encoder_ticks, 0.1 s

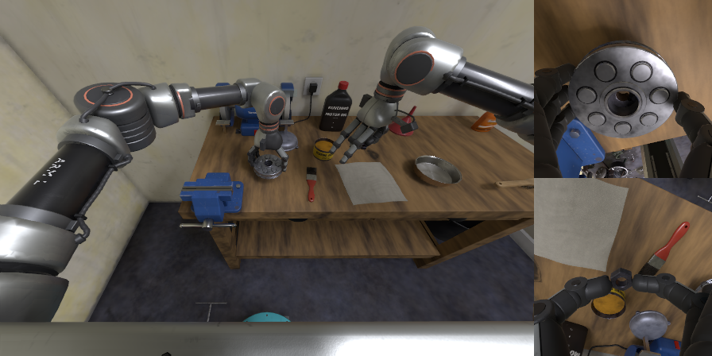R joints 97 52 -80 116 101 -102 -50, 543 -279 1072, 0 0 -100, -43 90 0, 18, tips 0 -20 129, 23 90 139, 0 16 130, -23 90 139. L joints 95 8 -102 64 -80 82 -59, 604 -7 948, 0 0 -100, -40 -92 0, 101, tips 0 60 146, 23 -53 147, 0 -58 147, -23 -55 147. Torso joints 679. Base. Head 0 49. Camera 130 0 1406, 66 0 -75, 0 -100 0
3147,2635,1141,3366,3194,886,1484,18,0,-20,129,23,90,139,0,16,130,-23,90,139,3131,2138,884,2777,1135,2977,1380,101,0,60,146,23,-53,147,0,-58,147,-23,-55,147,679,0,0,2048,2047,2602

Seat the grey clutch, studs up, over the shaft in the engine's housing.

3147,2636,1141,3369,3194,887,1485,2,0,-17,128,23,90,138,0,13,129,-23,90,138,3177,2146,908,2791,1161,3024,1386,86,0,27,145,23,-36,147,0,-37,147,-23,-35,147,679,0,0,2048,2047,2602
